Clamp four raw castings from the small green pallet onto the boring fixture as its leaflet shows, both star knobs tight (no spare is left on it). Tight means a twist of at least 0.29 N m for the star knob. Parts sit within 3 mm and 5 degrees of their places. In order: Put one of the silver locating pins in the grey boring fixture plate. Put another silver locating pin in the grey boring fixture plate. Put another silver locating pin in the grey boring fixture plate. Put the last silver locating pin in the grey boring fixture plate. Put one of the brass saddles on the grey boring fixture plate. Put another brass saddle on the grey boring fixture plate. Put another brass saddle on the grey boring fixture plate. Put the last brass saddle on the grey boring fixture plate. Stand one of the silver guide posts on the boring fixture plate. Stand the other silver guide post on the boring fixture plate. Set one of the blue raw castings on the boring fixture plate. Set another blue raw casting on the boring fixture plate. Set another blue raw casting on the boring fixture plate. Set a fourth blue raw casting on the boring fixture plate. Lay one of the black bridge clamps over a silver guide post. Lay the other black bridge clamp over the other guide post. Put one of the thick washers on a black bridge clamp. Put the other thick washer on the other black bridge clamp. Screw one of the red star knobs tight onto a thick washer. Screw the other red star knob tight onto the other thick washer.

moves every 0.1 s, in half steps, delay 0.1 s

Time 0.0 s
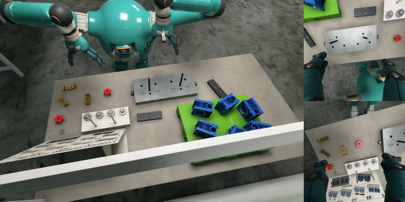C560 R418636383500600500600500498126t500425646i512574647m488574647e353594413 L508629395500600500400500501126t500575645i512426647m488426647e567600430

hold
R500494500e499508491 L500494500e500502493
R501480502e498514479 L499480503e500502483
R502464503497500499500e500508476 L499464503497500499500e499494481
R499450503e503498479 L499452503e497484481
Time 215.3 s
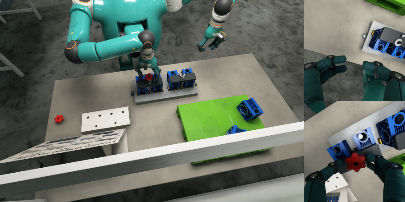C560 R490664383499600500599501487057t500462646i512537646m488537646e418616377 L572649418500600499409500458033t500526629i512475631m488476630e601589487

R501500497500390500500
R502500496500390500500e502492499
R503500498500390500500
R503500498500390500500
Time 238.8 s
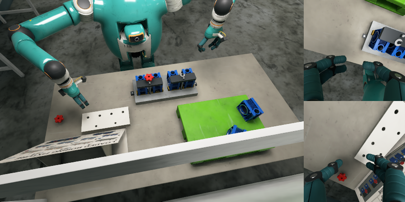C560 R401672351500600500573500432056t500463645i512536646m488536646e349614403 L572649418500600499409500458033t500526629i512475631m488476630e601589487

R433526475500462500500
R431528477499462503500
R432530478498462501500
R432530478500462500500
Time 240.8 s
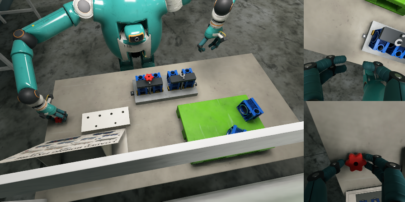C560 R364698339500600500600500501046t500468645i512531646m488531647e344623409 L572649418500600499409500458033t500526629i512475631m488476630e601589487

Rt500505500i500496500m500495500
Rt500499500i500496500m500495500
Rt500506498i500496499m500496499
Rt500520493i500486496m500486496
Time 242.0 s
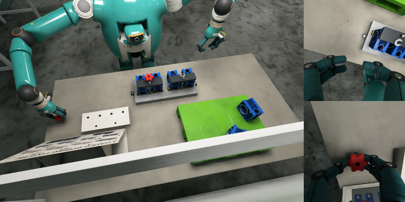C560 R367692340500600499600500508030t500477644i512524646m488524646e344621409 L572649418500600499409500458033t500526629i512475631m488476630e601589487

R589450524500464500500
R593456527502462499500
R597460529503460501500e517488479
R598462528503460501500
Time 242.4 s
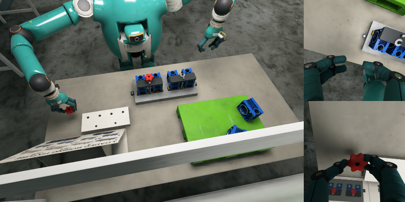C560 R386682346500600500594500535031t500477644i512525646m488525646e345618408 L572649418500600499409500458033t500526629i512475631m488476630e601589487

R597464526500462500500
R598468528500462500500
R598468528502462499500
R598468528502462499500
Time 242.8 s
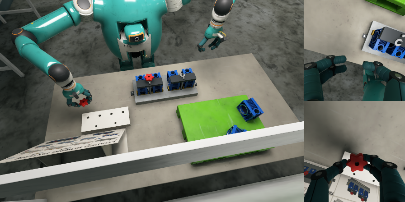C560 R407674352499600499579501561032t500476644i512525646m488525646e350617401 L572649418500600499409500458033t500526629i512475631m488476630e601589487

R600468527500462500500
R600470527500462500500
R598472528502462499500
R599472529502460499500e567492457
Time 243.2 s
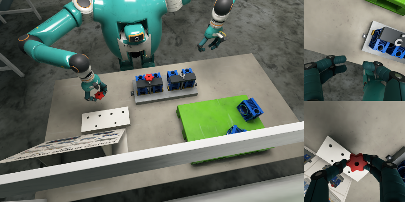C560 R429668358499600500559501581032t500476644i512526646m488525646e362618392 L572649418500600499409500458033t500526629i512475631m488476630e601589487

R601470528500460500500
R600470527500462500500
R598472528502462499500
R599474529502462499500
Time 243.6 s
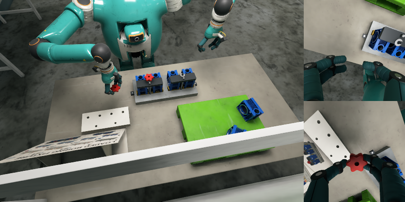C560 R450661364499600500532500595032t500476644i512526646m488525646e378617383 L572649418500600499409500458033t500526629i512475631m488476630e601589487

R599474529500462500500e587466475
R601474528499462498500e589458481
R600474527499462498500e593472488
R601478528500462500500e596484493
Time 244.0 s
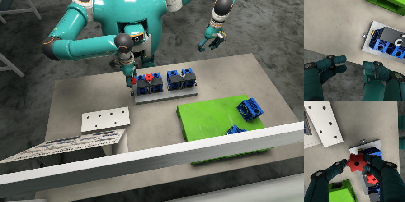C560 R472656370499600500504500600032t500476644i512526646m488525646e397611378 L572649418500600499409500458033t500526629i512475631m488476630e601589487

R601478528500462500500e599484501
R601480528500462500500e598484506
R601480528499462498500
R599486529499462498500
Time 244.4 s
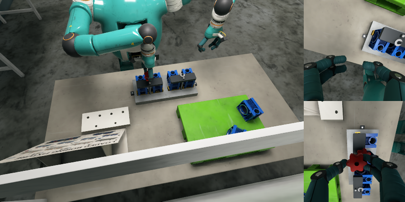C560 R494651377499600500475500597032t500476644i512526646m488525646e420607378 L572649418500600499409500458033t500526629i512475631m488476630e601589487

R601486528499462498500
R604490529499460498500
R604498529499460498500
R601504528499462498500
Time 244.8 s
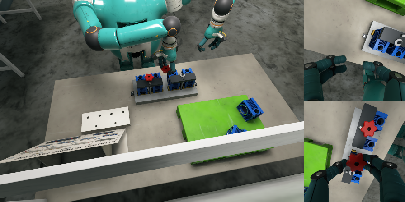C560 R517649383499600500447500585032t500476644i512526646m488525646e442605384 L572649418501600499409500458033t500526629i512475631m488476630e601589487

R597520526500462500500i500473490m500472489
R589534524500464500500
R562546516499470498500
R532548508498478497500
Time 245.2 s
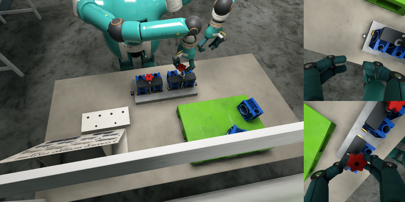C560 R537654389499600501426499567032t500476644i512525646m488525646e463605398 L572649418500600499409500458033t500526629i512475631m488476630e601589487

R511530502499488498500
R502510499
R502500499499500498500
hold
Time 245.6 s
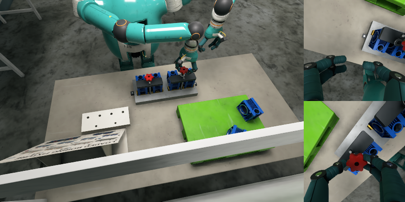C560 R539659389499600500421500561032t500476644i512525646m488525646e467608401 L572649418500600499409500458033t500526629i512475631m488476630e601589487

R500500500
hold
R497506502
R497512502
R498512501
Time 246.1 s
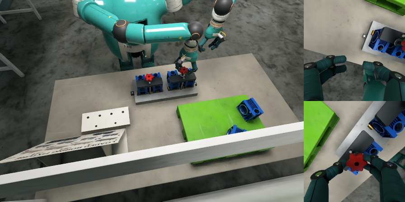C560 R539660390500600500421500562032t500476644i512525646m488525646e466609401 L572649418500600499409500458033t500526629i512475631m488476630e601589487

R498512501
R498514501e502500499
R500516500
hold
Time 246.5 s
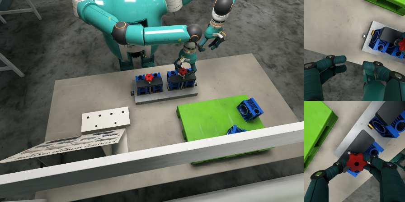C560 R539663390500600500421500562032t500476644i512525646m488525646e465610400 L572649418500600499409500458033t500526629i512475631m488476630e601589487

R499504498
hold
hold
R498504497500540500500
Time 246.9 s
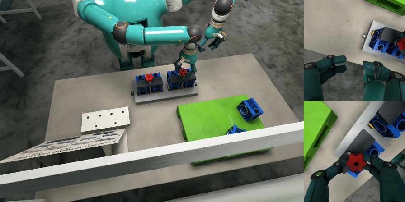C560 R539663390500600500421500562032t500475645i512525646m488525646e466610400 L572649418500600499409500458033t500526629i512475631m488476630e601589487

R497504495500580500500
R495504496500596500500
R495504496497598499500
R493504497498598501500e493498493
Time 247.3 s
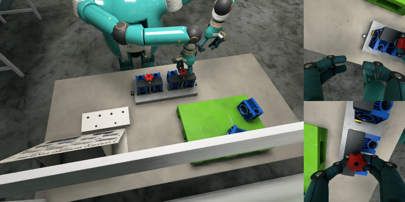C560 R539663390500600501466499594032t500475645i512525646m488525646e466611400 L572649418500600499409500458033t500526629i512475631m488476630e601589487

R494504499500598500500
R494504499500598500500
R496504501498598501500
R494504502498598501500
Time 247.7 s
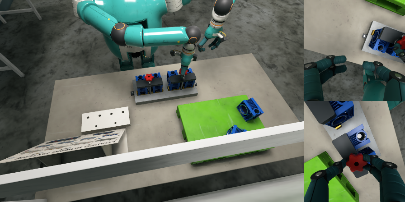C560 R538663390500600501536499593032t500475645i512525646m488525646e464611399 L572649418500600499409500458033t500526629i512475631m488476630e601589487

R495504503498598501500e495498496
R495504503500600500500
R497502502500598500500
R498502504500598500500
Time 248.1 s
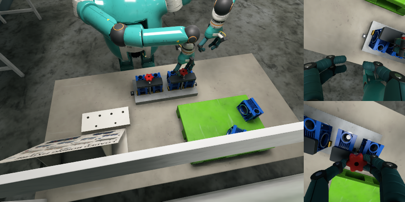C560 R537663390501600500589499545032t500475645i512525646m488525646e463611398 L572649418500600499409500458033t500526629i512475631m488476630e601589487

R498502504501598502500e501498502
R501502504501598502500
R501502504499598503500
R501502504500598500500
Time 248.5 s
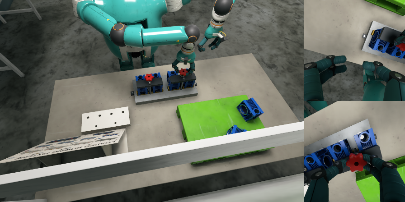C560 R537663391500600500597500474032t500475645i512525646m488525646e463611398 L572649418500600499409500458033t500526629i512475631m488476630e601589487

R502502503500596500500
R502502503500596500500e504496502
R504502502500598500500
R504502502502598499500
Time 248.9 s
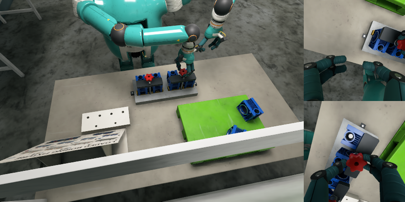C560 R537663392500600499555499417032t500475645i512525646m488525646e464611398 L572649418500600499409500458033t500526629i512475631m488476630e601589487

R504502499502596499500
R504502499501596502500
R504502499501598502500e507496507
R503502498502598499500
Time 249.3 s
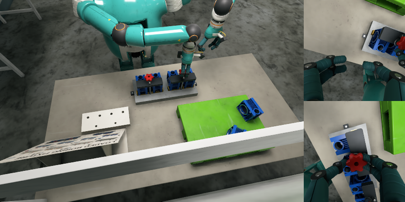C560 R538663392499600500486499401032t500475645i512525646m488525646e465612400 L572649418500600499409500458033t500526629i512475631m488476630e601589487

R503502498501596497500
R504502495500596500500
R504502495500596500500
R501502494500598500500e501498502
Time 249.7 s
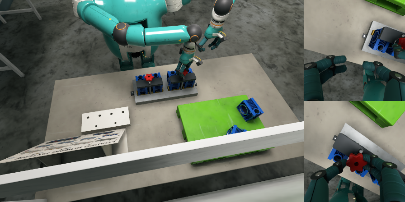C560 R539664392499600500424499435032t500475645i512525646m488525646e466611400 L572649418500600499409500458033t500526629i512475631m488476630e601589487

R501502494502592499500t500524491i500480493m500479493
R499502496502556499500t500509497i500493498m500493498
R501502497t500499500i500501500m500501500
Rt500498500i500502500m500502500
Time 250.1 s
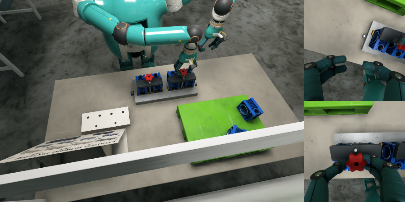C560 R539664391499600500402500482034t500474645i512525646m488525646e466611401 L572649418500600499409500458033t500526629i512475631m488476630e601589487

R501502497499498498500t500498500i500504500m500503500
Rt500497500i500504500m500504500
R499502498500498500500t500490500i500510500m500510500
Ri500510500m500511500
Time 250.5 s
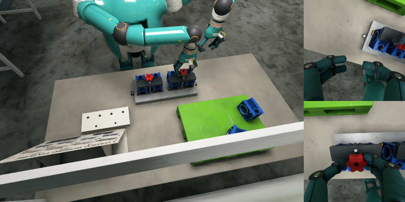C560 R539664391500600500402500481042t500471645i512530646m488529646e466612400 L572649418500600499409500458033t500526629i512475631m488476630e601589487

Ri500506500
Rm500502500
R500498500500498500500
R498500501500488500500
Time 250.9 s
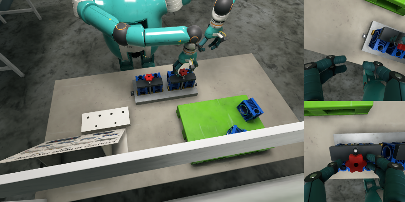C560 R539664391500600500402500481058t500462645i512537646m488538646e466612400 L572649418500600499409500458033t500526629i512475631m488476630e601589487

R498500504500450500500
R498500504500412500500m500499500
R498500501500394500500
R498500501500392500500e496494498
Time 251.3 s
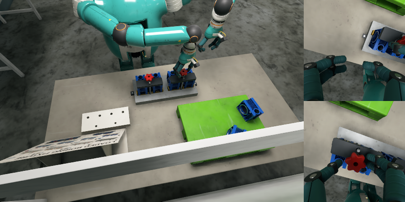C560 R539664391500600500420500440057t500462645i512537646m488537646e465612400 L572649418500600499409500458033t500526629i512475631m488476630e601589487

R497500502500390500500
R497500502500390500500
R498500501500390500500
R497500499500390500500
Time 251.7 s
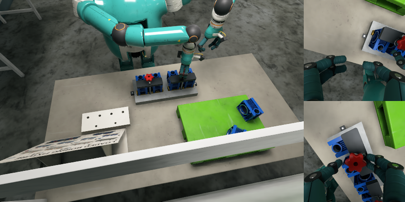C560 R538664392500600500490500400057t500462645i512537646m488537646e465611399 L572649418500600499409500458033t500526629i512475631m488476630e601589487

R496500498500390500500e495496496
R496500498500390500500
R496500498500392500500
R499502498500392500500
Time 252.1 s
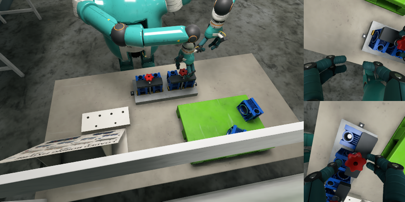C560 R537664391500600500566500425057t500462645i512537646m488537646e464611399 L572649418500600499409500458033t500526629i512475631m488476630e601589487

R499500498500390500500
R499500498500390500500e500494500
R499500496500390500500
R501500494498390501500
